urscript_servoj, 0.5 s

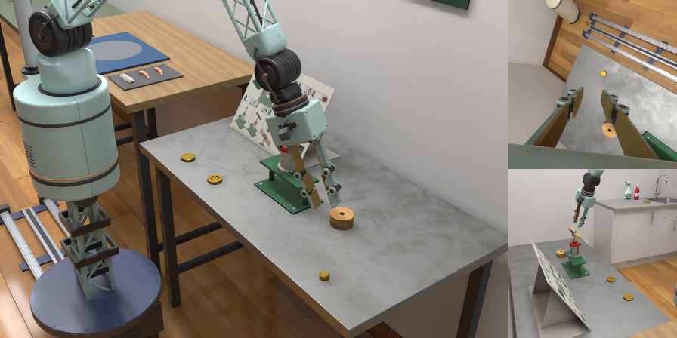R joints 69 47 102 4 7 -95, 362 -864 209, 15 -38 -91, -34 85 -41, 47. Torso joints 232. Camera -496 -1828 1030, 48 72 -50, 83 -56 -1
servoj([1.2078, 0.8117, 1.7807, 0.0740, 0.1256, -1.6570])
rq_move(186)
set_torso([0.232])

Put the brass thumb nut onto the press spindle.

servoj([1.2396, 1.0034, 1.4354, 0.0061, 0.5689, -2.1019])
rq_move(182)
